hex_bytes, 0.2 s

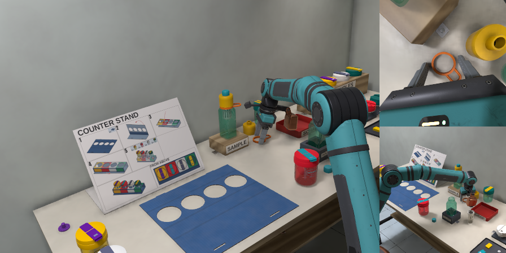R 234 718 1422, -28 96 -1, -4 0 100, 73. Camera 1534, -4 41 91, 100 10 0

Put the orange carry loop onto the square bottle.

8008008008008008008DA
